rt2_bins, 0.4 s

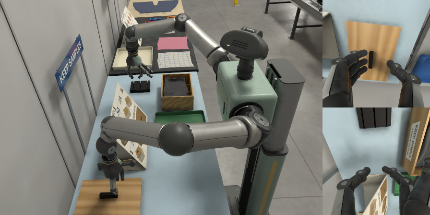R 573 -499 203, 1 0 -100, -100 -1 -1, 27, tips 0 -23 145, 23 103 129, 0 22 147, -23 99 132. L 610 260 131, 0 -1 -100, -4 100 -1, 46, tips 0 35 145, 23 -30 146, 0 -29 147, -23 -29 146. Base. Camera 376 959 1052, 3 -80 -60, -100 1 -5

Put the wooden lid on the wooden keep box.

0 128 128 128 128 128 128 201 128 128 128 128 128 128 128 128 128 128 128 128 128 128 128 129 128 128 163 128 126 128 128 128 128 128 128 128 128 128 128 128 128 128
